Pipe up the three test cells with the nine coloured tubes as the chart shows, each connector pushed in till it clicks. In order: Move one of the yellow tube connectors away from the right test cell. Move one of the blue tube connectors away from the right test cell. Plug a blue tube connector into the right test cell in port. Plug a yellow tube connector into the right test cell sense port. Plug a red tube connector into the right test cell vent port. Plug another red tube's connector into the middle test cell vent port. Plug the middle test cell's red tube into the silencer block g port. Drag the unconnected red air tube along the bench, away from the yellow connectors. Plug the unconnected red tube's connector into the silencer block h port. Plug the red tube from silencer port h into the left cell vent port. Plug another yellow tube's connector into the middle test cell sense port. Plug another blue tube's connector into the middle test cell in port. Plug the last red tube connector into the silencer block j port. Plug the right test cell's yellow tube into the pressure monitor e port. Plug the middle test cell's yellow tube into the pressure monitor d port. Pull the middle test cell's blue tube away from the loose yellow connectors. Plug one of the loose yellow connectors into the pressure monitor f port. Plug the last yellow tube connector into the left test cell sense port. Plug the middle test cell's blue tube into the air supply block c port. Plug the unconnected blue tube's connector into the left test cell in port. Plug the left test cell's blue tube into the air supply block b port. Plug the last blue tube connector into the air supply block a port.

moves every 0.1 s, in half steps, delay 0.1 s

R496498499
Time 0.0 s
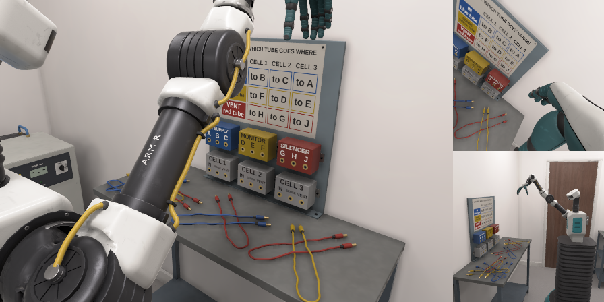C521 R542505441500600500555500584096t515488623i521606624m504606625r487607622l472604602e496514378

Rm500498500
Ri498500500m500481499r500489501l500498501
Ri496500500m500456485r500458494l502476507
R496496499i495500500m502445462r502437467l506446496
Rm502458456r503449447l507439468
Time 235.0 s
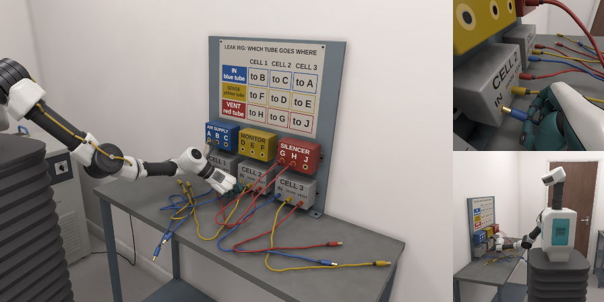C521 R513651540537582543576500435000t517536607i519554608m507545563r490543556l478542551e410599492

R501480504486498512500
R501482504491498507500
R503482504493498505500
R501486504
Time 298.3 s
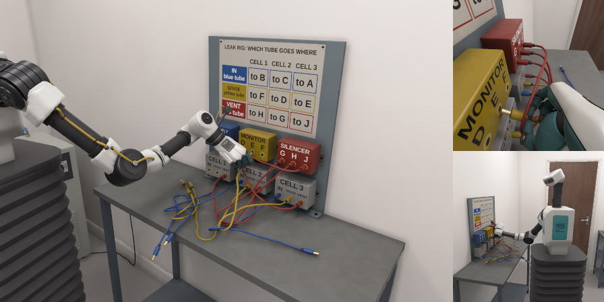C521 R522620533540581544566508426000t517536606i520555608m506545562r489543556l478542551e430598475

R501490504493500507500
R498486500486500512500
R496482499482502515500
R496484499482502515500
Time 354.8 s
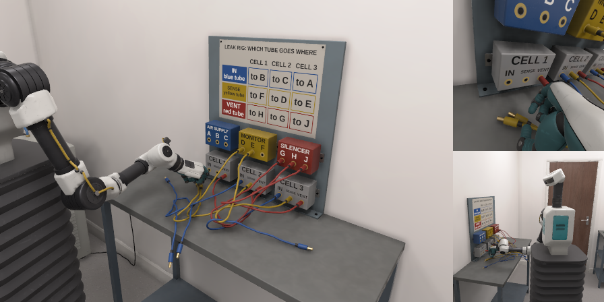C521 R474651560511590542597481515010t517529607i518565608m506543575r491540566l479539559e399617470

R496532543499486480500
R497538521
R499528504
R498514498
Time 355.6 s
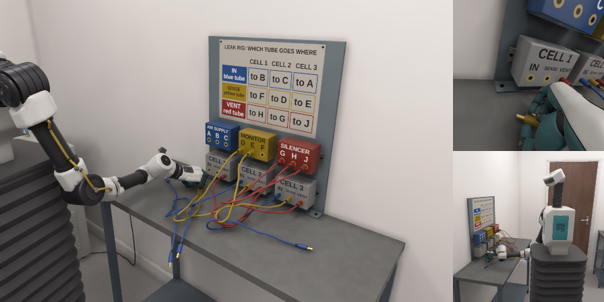C521 R474658566516589542594473521010t517529606i518565607m506543575r491540566l479539559e397617475

R494502497498496502500
R490500497497492506500
R487502496497490508500
R485502496497488510500
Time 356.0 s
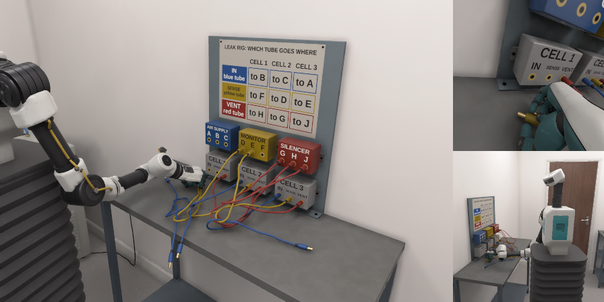C521 R473659566511590542594477527010t518529606i518565608m506543575r491540566l479539559e398617474

R483502494496484515500t499498500
R479502493494482517500
R477502493493478519500
R475502491491476519500r499500500
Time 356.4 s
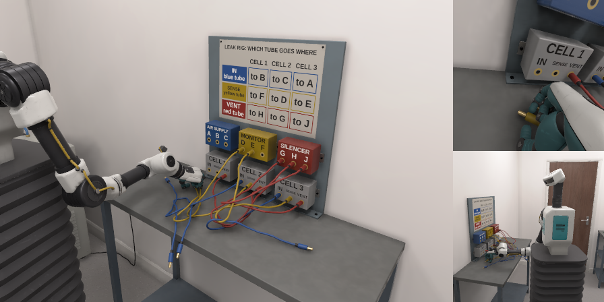C521 R469659564496592539591488539011t517528606i518565607m506543575r491540567l479539559e400616471

R472506488490472517500t500501500
R472506488492472515500
R481506493495482511500
hold
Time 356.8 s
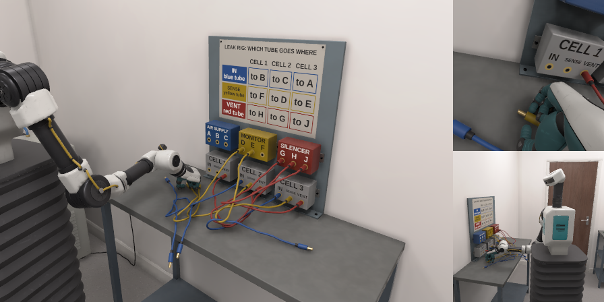C521 R463660562481593532584499554011t517529606i518565607m506543574r490540566l479539559e404615468

hold
hold
hold
hold
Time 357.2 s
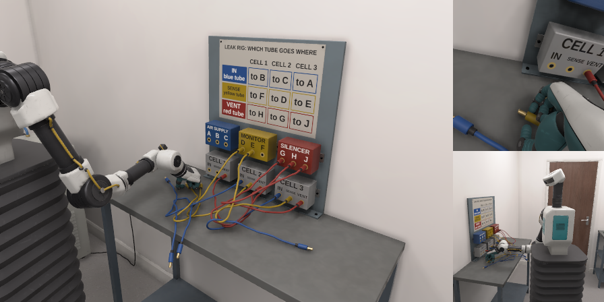C521 R463660562480593532584499555010t517529606i518565607m506543573r490540566l479539559e405615468

Ri499500501m500500502
R495502497498500500500
R499502490496500499500
R502502484494502497500i500499500
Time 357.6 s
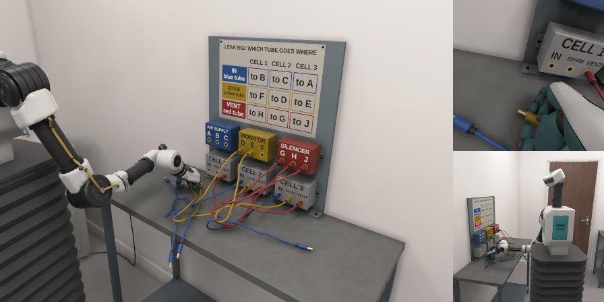C521 R463660561480593530583500555011t517529606i517566608m506543574r490540566l479539559e405615468

R503500479489504493500
R505500477489504493500
R503496481489502493500
R504496483491502493500i500500499
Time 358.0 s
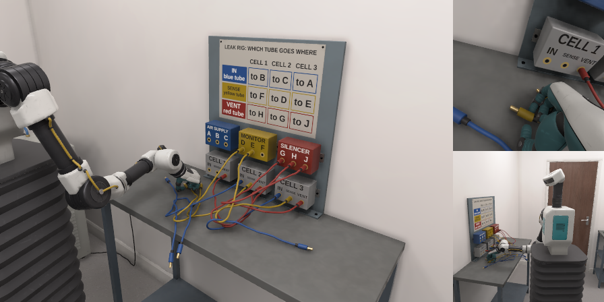C521 R465660557485596524585500553010t517529606i517565608m506543575r490540566l479539559e404615466

Rm500500499
hold
R498496500
hold
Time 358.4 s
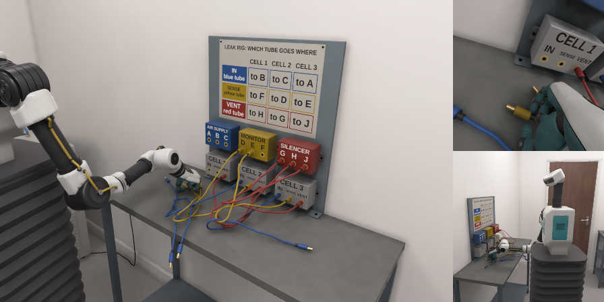C521 R465660556487597522585500553010t517529606i517565608m506543574r490540566l479539559e404616466

hold
hold
R500494498
R501492496
hold
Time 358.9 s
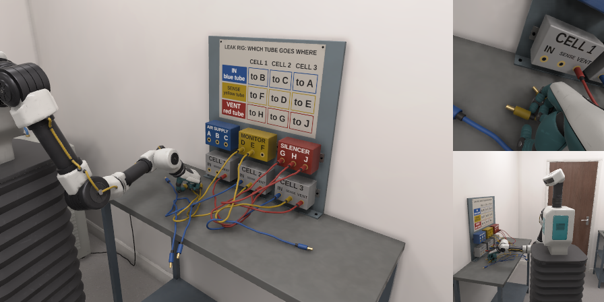C521 R465660555487597522585500553010t517529606i517565608m506543574r490540566l479539559e404616466

hold
hold
hold
Rt500505500i500495500
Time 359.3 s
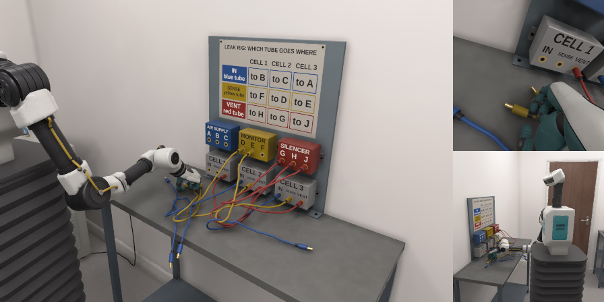C521 R465659555487597522585500553010t517529606i517565608m506543574r490540566l479539559e404615466

hold
hold
Ri500495500
Ri500495500
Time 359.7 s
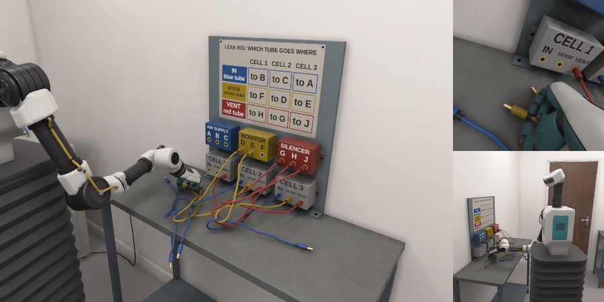C521 R465659555487597522585500553003t517534606i518560608m506543574r490540566l479539559e404615466

Rt500497500i500495500
Ri501495500
Ri501495500
Ri501495499
